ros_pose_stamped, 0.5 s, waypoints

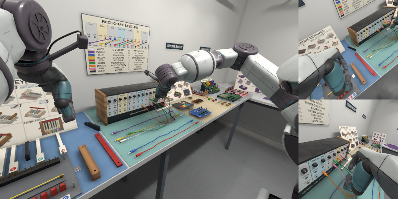R 768 -113 150, 37 0 -93, 31 -94 13, 8, tips 24 38 133, 26 79 135, 9 54 92. L 627 384 237, -23 -14 -96, -96 17 21, 8, tips 24 -38 133, 26 -79 135, 9 -55 93. Base. Camera 226 441 450, 70 -62 -36, -64 -76 7
right_pose: {position: {x: 0.7681, y: -0.1128, z: 0.1499}, orientation: {x: 0.968, y: 0.168, z: 0.183, w: 0.034}}
right_gripper: {position: 0.0082}
right_thumb: {thumb_x: 0.0236, thumb_y: 0.0378, thumb_z: 0.1331}
right_index: {index_x: 0.0261, index_y: 0.0787, index_z: 0.1353}
right_middle: {middle_x: 0.0088, middle_y: 0.0543, middle_z: 0.0923}
left_pose: {position: {x: 0.6268, y: 0.3835, z: 0.2367}, orientation: {x: 0.645, y: -0.752, z: -0.024, w: 0.133}}
left_gripper: {position: 0.0084}
left_thumb: {thumb_x: 0.0239, thumb_y: -0.0378, thumb_z: 0.1329}
left_index: {index_x: 0.0261, index_y: -0.0787, index_z: 0.1352}
left_middle: {middle_x: 0.0088, middle_y: -0.0546, middle_z: 0.0928}
base: {forward: 0.0000, left: 0.0000, turn_left: 0.000}

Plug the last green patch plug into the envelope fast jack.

right_pose: {position: {x: 0.7580, y: -0.0527, z: 0.1331}, orientation: {x: 0.891, y: 0.419, z: 0.167, w: -0.054}}
right_thumb: {thumb_x: 0.0237, thumb_y: 0.0379, thumb_z: 0.1331}
right_index: {index_x: 0.0259, index_y: 0.0787, index_z: 0.1353}
right_middle: {middle_x: 0.0088, middle_y: 0.0543, middle_z: 0.0932}
left_pose: {position: {x: 0.6271, y: 0.3834, z: 0.2367}, orientation: {x: 0.649, y: -0.749, z: -0.026, w: 0.132}}
left_gripper: {position: 0.0089}
left_thumb: {thumb_x: 0.0244, thumb_y: -0.0369, thumb_z: 0.1330}
left_index: {index_x: 0.0256, index_y: -0.0795, index_z: 0.1354}
left_middle: {middle_x: 0.0088, middle_y: -0.0546, middle_z: 0.0929}
base: {forward: 0.0003, left: -0.0003, turn_left: 0.000}
